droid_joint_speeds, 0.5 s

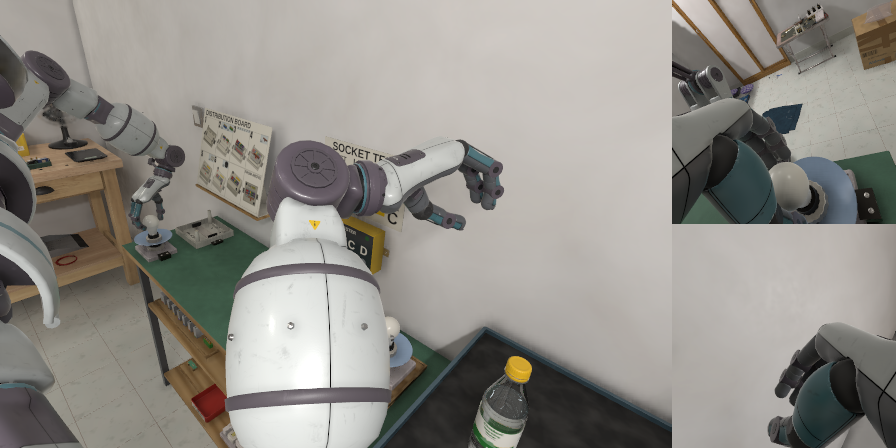R joints 53 67 -4 137 19 -81 54, 649 -431 562, 72 -25 -65, 61 -23 76, 25, tips 21 35 153, 30 80 155, 6 81 155. L joints -26 117 -1 81 -45 84 12, 452 699 132, 0 0 -100, 89 46 0, 66, tips 22 -14 153, 33 -100 154, 9 -100 155. Torso joints 498. Base. Camera 190 -689 772, 57 69 -45, 78 -62 4

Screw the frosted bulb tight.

[0.00, 0.00, 0.00, 0.00, 0.00, 0.00, 0.00, 0.79, 0.000, 0.000, 0.000, 0.000, 0.000, 0.000, 0.000, 0.000, 0.000, 0.00, -0.07, 0.00, -0.11, 0.24, -0.01, 0.31, 0.46, 0.000, 0.000, 0.000, 0.000, 0.000, 0.000, 0.000, 0.000, 0.000, 0.000, 0.000, 0.000, 0.000]
